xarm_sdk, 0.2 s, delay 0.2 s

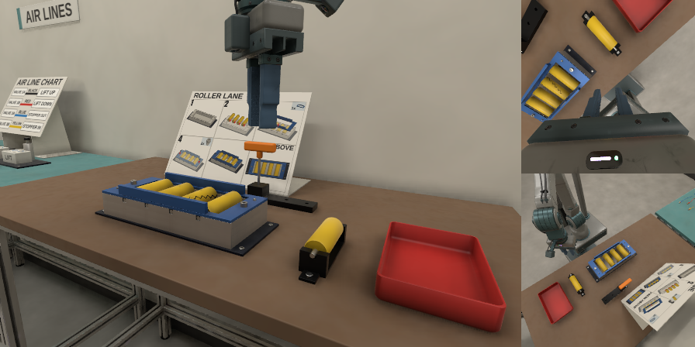R 356 -201 218, 0 0 -100, -69 -72 0, 26. Base. Camera -3 -352 239, 90 38 -24, 39 -92 2
arm.set_servo_cartesian([355.9, -201.0, 218.2, 179.7, 0.1, -43.9])
arm.set_gripper_position(203)
base.move(0.0, 0.0, 0.0)

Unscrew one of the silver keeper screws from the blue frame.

arm.set_servo_cartesian([426.1, -151.0, 149.3, 180.0, -0.4, -98.9])
base.move(0.1, 0.0, 0.0)
